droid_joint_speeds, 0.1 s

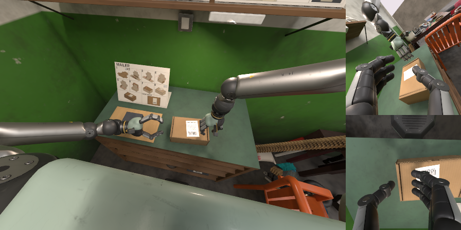R joints 107 24 -127 111 -56 6 78, 470 -122 948, -1 1 -100, -9 100 1, 36, tips 0 -28 145, 23 26 147, 0 26 146, -23 26 146. L joints 49 81 -98 124 12 34 93, 386 132 1042, 26 -96 -8, -68 -12 -72, 39, tips 0 29 145, 23 -28 147, 0 -27 147, -23 -28 146. Torso joints 814. Base. Head 11 54. Camera 126 16 1530, 57 12 -81, 20 -98 0

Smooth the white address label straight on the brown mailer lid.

[0.08, 0.55, 0.19, 0.09, -0.37, 0.06, -0.43, 0.66, 0.000, -0.036, 0.000, 0.000, 0.034, 0.000, 0.000, 0.018, 0.000, 0.000, 0.034, 0.000, 0.00, 0.00, 0.00, 0.00, 0.00, -0.01, 0.00, 0.69, 0.000, 0.000, 0.000, 0.000, 0.000, 0.000, 0.000, 0.000, 0.000, 0.000, 0.000, 0.000, -0.002, 0.000, 0.000, 0.00, 0.00, 0.00]
